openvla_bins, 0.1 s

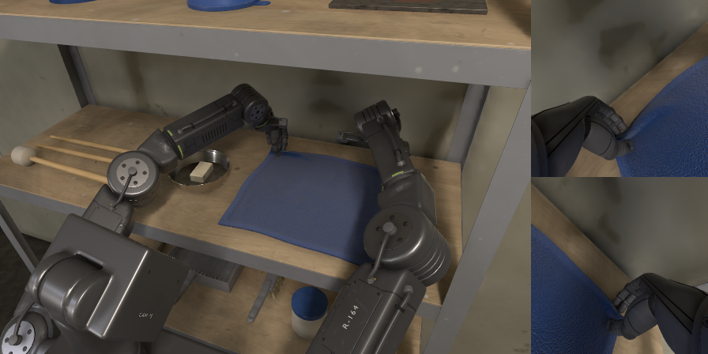R 290 -16 902, 18 83 52, 53 -53 66, 19, tips 12 23 104, 18 56 106, 3 52 106, -10 51 102, -23 54 92. L 38 -73 999, 14 81 56, -42 56 -71, 16, tips 14 -24 105, 18 -52 106, 4 -53 106, -11 -51 103, -23 -54 92. Camera 558, -5 -80 -60

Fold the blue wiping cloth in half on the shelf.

128 128 127 128 128 128 32 128 128 128 128 128 128 128 126 128 128 126 128 128 127 128 128 129 127 128 128 128 19 128 126 128 128 129 128 128 130 128 128 129 128 128 129 128
